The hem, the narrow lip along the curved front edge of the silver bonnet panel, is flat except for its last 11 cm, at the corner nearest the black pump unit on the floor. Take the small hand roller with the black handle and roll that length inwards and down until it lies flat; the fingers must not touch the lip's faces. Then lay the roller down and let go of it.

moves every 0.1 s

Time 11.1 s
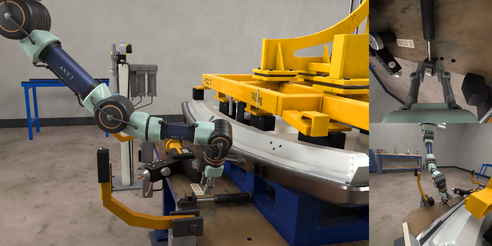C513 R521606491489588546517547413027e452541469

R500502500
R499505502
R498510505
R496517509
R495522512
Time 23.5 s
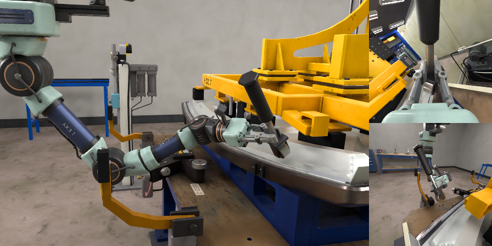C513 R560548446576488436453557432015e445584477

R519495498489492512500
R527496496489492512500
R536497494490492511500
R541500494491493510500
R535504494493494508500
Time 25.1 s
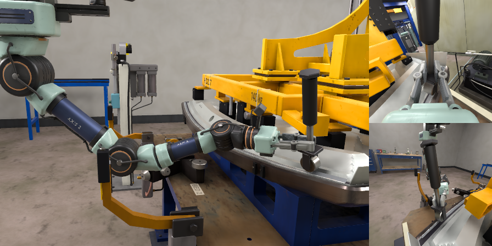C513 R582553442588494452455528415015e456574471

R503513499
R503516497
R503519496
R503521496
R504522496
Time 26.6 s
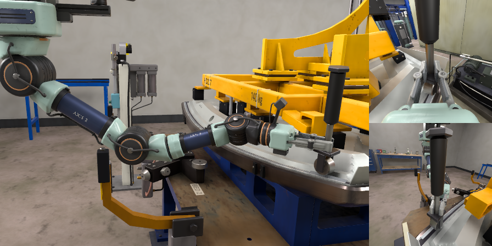C513 R591552437587503450450509414015e464565469

R503528497497502511500
R502528496498502510500
R500529496499502508500
R498529495
R497528493
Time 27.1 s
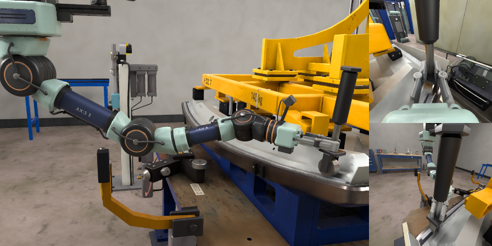C513 R594552437585508448448500414015e468558469

R497525491
R497522489502500503500
R498520487502500502500
R499518485
R500518484501501503500
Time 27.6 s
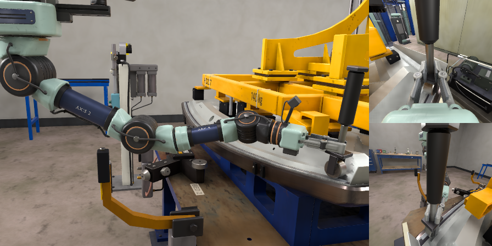C513 R596552433586507449449503414015e469556467

R499518485
R497519490
R495519494
hold
hold
hold
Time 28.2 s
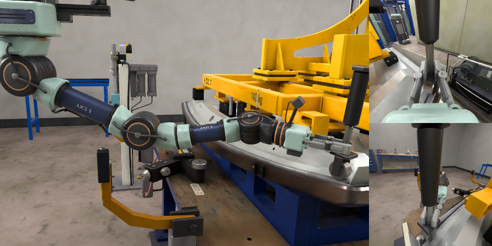C513 R598551430586507450449504414015e471552465

R492521498
R491522502
R490524505499502505500
R490526507499502506500
R490527507
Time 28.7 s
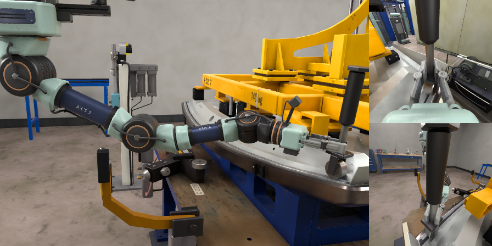C513 R596552433586507449449502414015e470555467

R489528507500501505500
R489529506
R489529505
R490530505
R490530504
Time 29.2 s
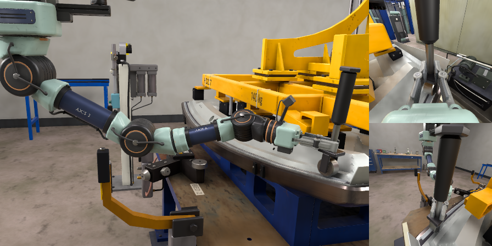C513 R594552438585508449448500414015e467559470

R490530503
R491530503
R491529502
R492528502
R492528502
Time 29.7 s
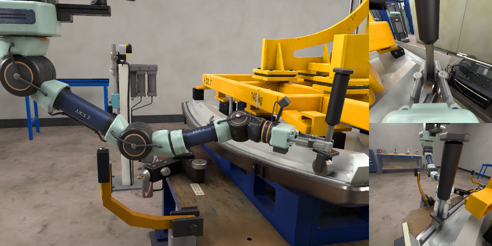C513 R592553440585507448448501415015e466562471

R492528501
R492526501
R493524500
R492521499502500503500
R492518498502500501500
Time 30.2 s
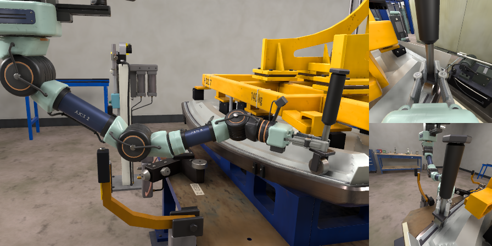C513 R590554443585508449448502414015e465564472

R493517497
hold
hold
hold
hold
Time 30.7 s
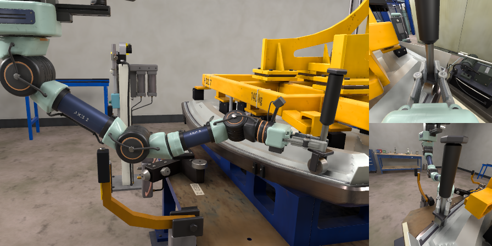C513 R590554443586507449449503414015e464565472

R495512497
R494506498
R492494500500501502500
R491482503501500501500
R486475510504500501500
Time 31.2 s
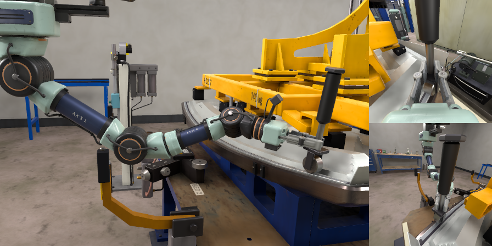C513 R587553443585510449448502415015e464565473

R478480516508501502500
R466493521511500505500
R459503524513500508500
R460509523515500509500
R465513522515500509500
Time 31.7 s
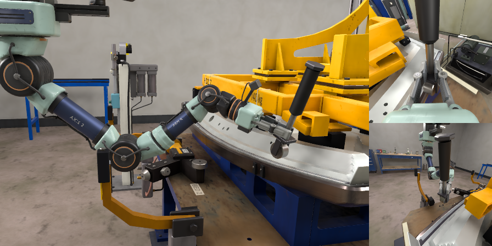C513 R570548453583529453448513416015e457573477

R469517520515501509500
R471521519515501509500
R473524519516500509500
R474526518516500509500
R473530519515500510500
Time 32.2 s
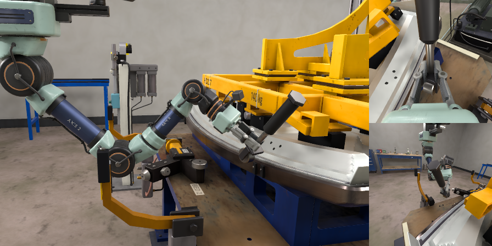C513 R553560464575556466444528422015e452579478

R472533520515500510500
R472536522516500510500
R473538522516500509500
R474539521515500509500
R473542521515500510500
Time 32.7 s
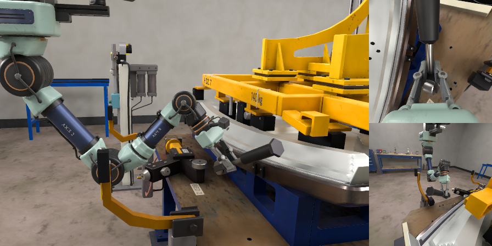C513 R537581476561578488437540434015e443586477

R474542522515500509500
R474542522515500509500
R475542521515500509500
R476543521515500509500
R478540519514500508500
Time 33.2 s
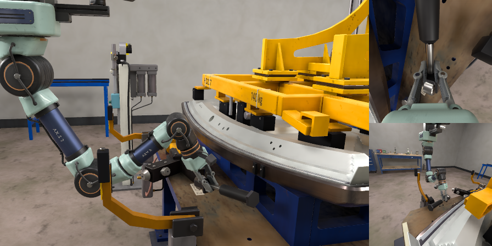C513 R524603486547587511430545445015e431594475

R482535517512500507500
R487529512508500505500
R491523508505500503500
R495517504
R499512501500501500500
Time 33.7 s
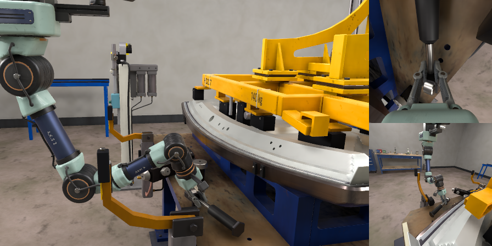C513 R516621493538589526425546453015e423597474

R500507500
R501503500
R500500500
R500499500501499499500
hold
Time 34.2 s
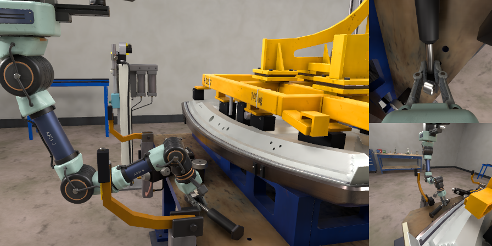C513 R516624493538589526425546453015e422598474

hold
R501501500500500500512
hold
hold
hold
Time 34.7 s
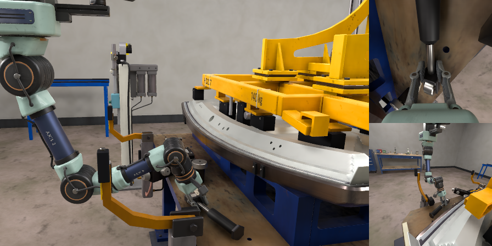C513 R517624493539588526425547453027e422598474

R499500500
R499496499
R497492497
R495486493
R493480491500500500540
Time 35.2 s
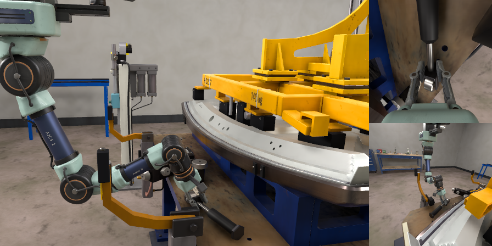C513 R515620491539588526425547453027e422598473

R493475490500500500540
R492472489500500501540
R493468488500500501540
R494467488500500500540
R495474491500500501531
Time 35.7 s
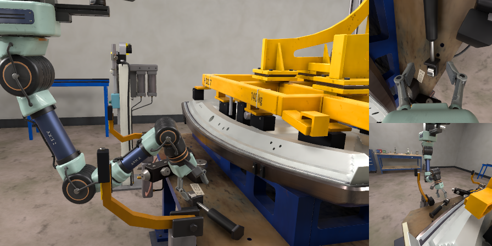C513 R511604485539588526425547453079e425597471

R497484494
R499492497
hold
hold
hold
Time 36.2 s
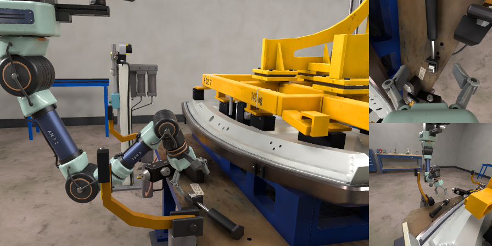C513 R510600484538589526425546453096e428596471

hold
hold
hold
hold
hold
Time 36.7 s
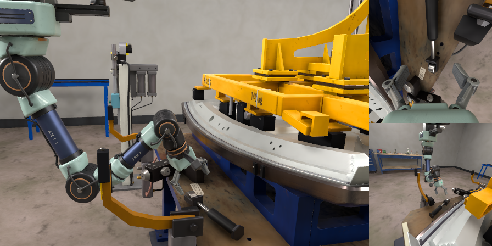C513 R510600484538589526425546453096e428596471

done
